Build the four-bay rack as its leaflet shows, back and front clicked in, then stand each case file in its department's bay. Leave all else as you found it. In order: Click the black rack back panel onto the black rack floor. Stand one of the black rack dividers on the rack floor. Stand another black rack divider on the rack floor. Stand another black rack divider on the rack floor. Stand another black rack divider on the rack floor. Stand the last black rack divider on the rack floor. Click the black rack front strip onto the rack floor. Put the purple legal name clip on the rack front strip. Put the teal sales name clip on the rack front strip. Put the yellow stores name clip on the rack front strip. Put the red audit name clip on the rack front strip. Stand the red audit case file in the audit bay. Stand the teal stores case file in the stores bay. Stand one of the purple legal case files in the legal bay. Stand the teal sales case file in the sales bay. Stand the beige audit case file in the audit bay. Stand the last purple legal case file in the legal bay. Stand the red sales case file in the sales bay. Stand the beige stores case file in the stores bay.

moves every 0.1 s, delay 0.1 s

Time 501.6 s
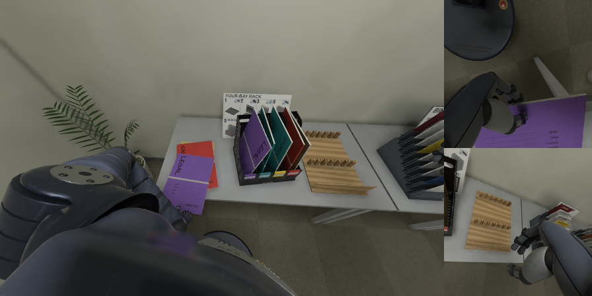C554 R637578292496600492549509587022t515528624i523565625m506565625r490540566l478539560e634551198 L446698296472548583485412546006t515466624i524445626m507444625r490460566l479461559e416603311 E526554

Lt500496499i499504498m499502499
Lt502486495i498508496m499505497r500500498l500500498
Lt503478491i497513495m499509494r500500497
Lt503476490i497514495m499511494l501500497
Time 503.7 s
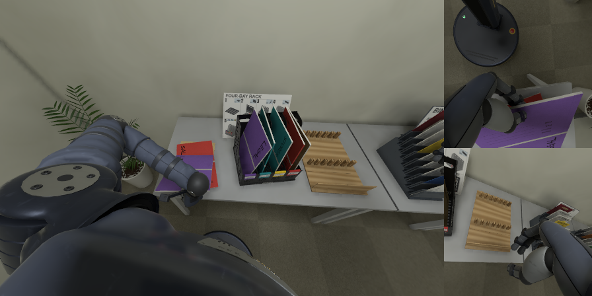C554 R637578292496600492549509587022t515528624i523565625m506565625r490540566l478539560e635551198 L461655307449561560485424564001t515464624i522448625m507448625r490458556l478459551e416583326 E526554

L554468531491472501500
L551468531491472501500
L542466532490473499500i497510496
L529464533489473496500
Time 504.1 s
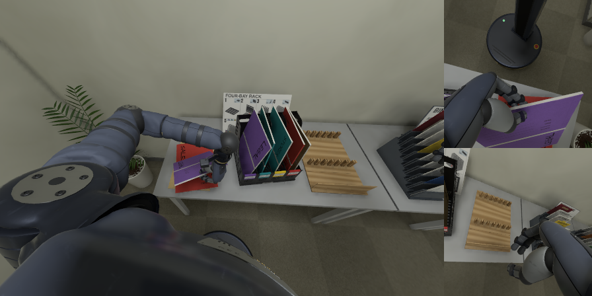C554 R637578292496600492549509587022t515528624i523565625m506565625r490540566l478539560e634551198 L482641319430567525458434562000t515464624i525449625m507448625r490457556l478459551e430580333 E526554

L508461534488475492500
L490458535487477488500
L482454532487479484500e460478492
L485451526487481483500e464479491
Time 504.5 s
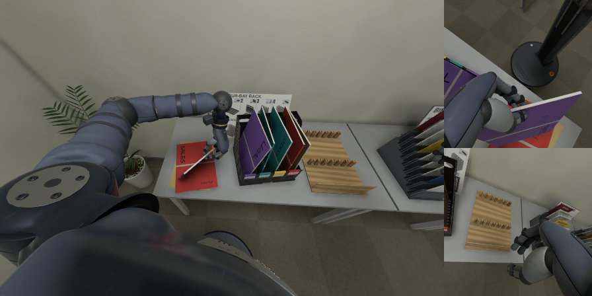C554 R637578292496600492549509587022t515528624i523565625m506565625r490540566l478539560e634551197 L485624333439578486429454553000t515464624i524450625m507448624r490457556l478459551e425573334 E526554

L503448513489484484500
L524447500492488486500t504474489i497508497m499509495
L537450492495491488500
L542453487496492490500
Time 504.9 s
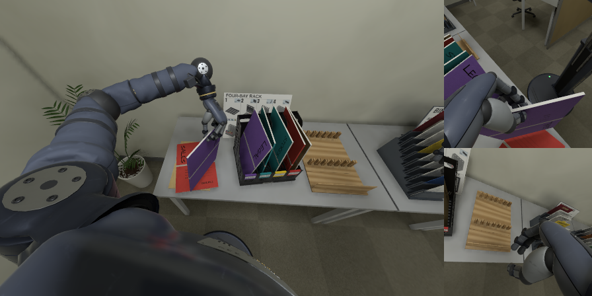C554 R637577292496600492549509587022t515528624i523565625m506565625r490540566l478539560e635551197 L491601336465586463410481540000t514464624i524450625m507448624r490457556l478459551e416566332 E526554

L542454486496493490500
L541454487496493490500e518491509
L541454491496490491500e521488510
L542454496497488493500e523487510
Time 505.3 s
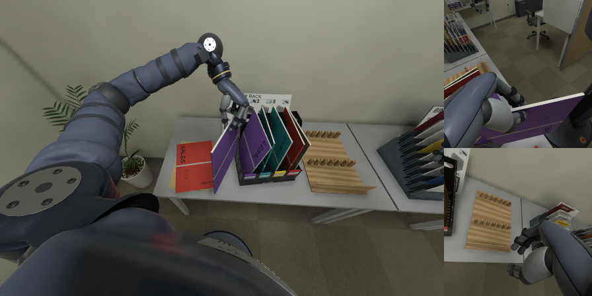C554 R637578292496600492549509587022t515528624i523565625m506565625r490540566l478539560e634551198 L509582330483588455405497530000t514464624i524450625m507448624r490457556l478459551e423563336 E526554

L542454501498486495500e525483510
L542453506499484497500e525478509
L539455512499482499500e524476507
L535460514500481500500e524474506
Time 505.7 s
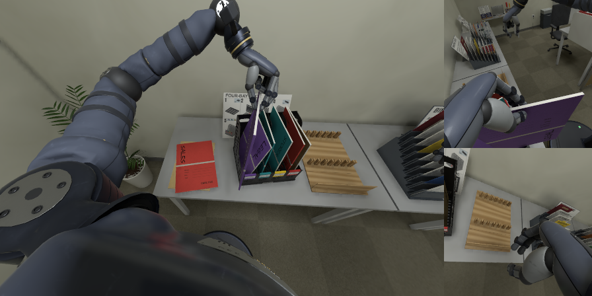C554 R637578292496600492549509587022t515528624i523565625m506565625r490540566l478539560e634551197 L528561331499587451400503508000t514464624i524449625m507448624r490457556l478459551e434555340 E526554

L527468513501484501500
L518478511501488502500t505475489i497510495m498510495
L510488507
L503496502500498500500
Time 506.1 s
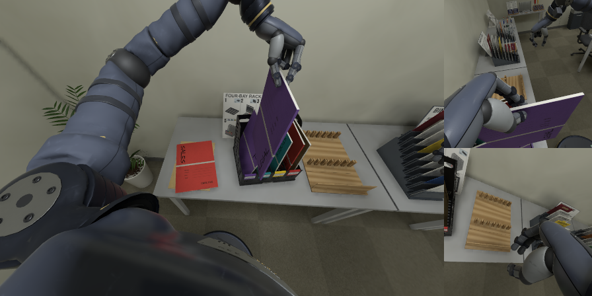C554 R637578292496600492549509587022t515528624i523565625m506565625r490540566l478539560e634551198 L540549336508587452401501487000t514464624i524449625m506448624r490457556l478459551e443546342 E526554

L499499500
hold
hold
hold
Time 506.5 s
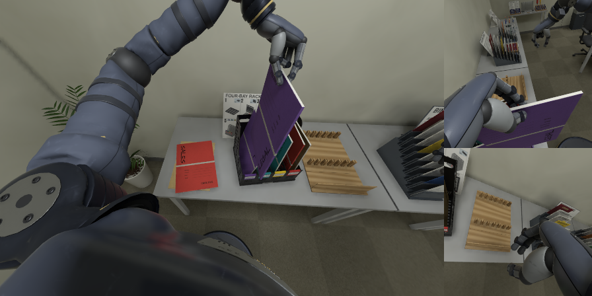C554 R637578292496600492549509587022t515528624i523565625m506565625r490540566l478539560e634551197 L540549337508587451401501486000t514464624i524449625m505448625r490457556l478459551e444545342 E526554

hold
hold
L499500499
hold
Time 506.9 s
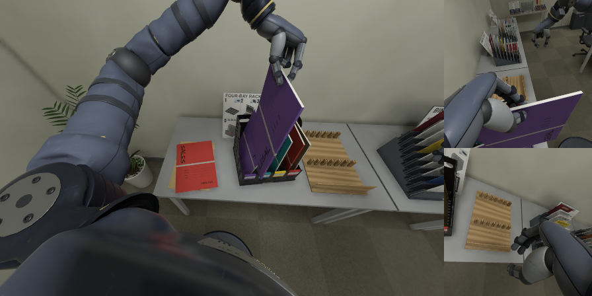C554 R637578292496600492549509587022t515528624i523565625m506565625r490540566l478539560e634551197 L540549337508587451401501486000t514464624i524449625m505448625r490457556l478459551e443545342 E526554

hold
hold
L501500502500498501500
L502501504501497502500
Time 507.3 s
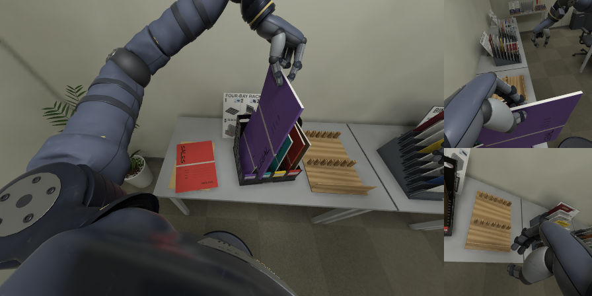C554 R637578292496600492549509587022t515528624i523565625m506565625r490540566l478539560e634551197 L540549336508587451401501486000t514464624i524449625m505448625r490457556l478459551e443545342 E526554

L502502505501497502500
L501505507501497501500
L499512513
L497521519500499500500
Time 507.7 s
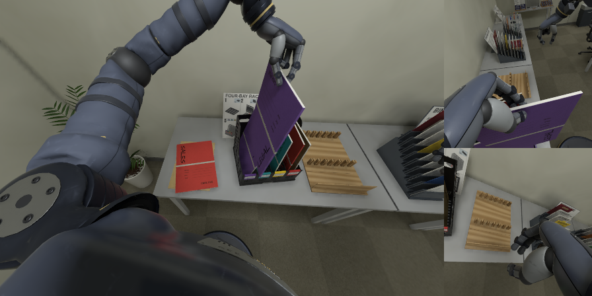C554 R637578292496600492549509587022t515528624i523565625m506565625r490540566l478539560e634551198 L541551340508588453402499481000t514464624i524449625m505448625r490457556l478459551e444545342 E526554

L496527524
L495529527
L494531530e500512500
L494533530e501510500
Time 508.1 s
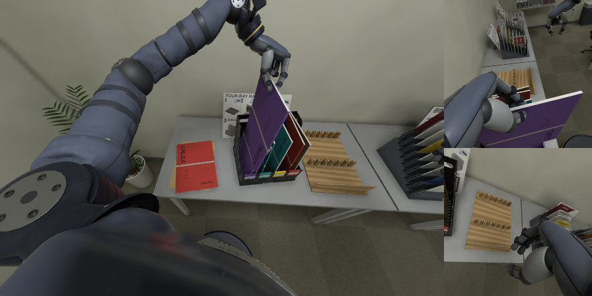C554 R637578292496600492549509587022t515528624i523565625m506565625r490540566l478539560e634551197 L539563350509588453402499481000t514464624i524449625m505448625r490457556l478459551e443551341 E526554

L495527526
L496521521
L497519515
L497520510
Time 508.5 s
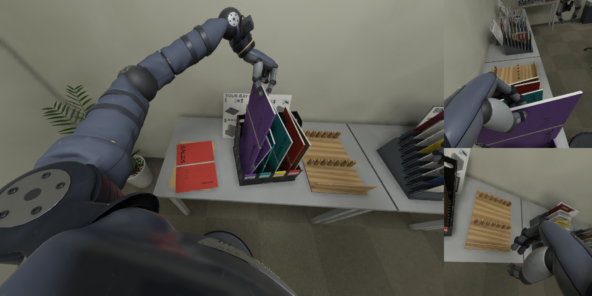C554 R637578292496600492549509587022t515528624i523565625m506565625r490540566l478539560e634551197 L537575361509588453402499481000t514464624i524449625m505448625r490457556l478459551e444555341 E526554

L498523505
L498526501
L497526499
L498524499
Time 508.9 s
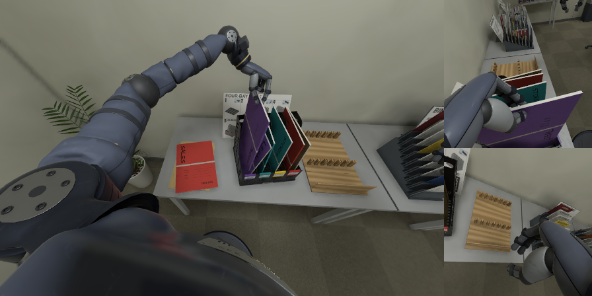C554 R637578292496600492549509587022t515528624i523565625m506565625r490540566l478539560e634551197 L536586363509588453402499481000t514464624i524449625m505448625r490457556l478459551e444560341 E526554

L498522497
L499518496
L499510497
hold
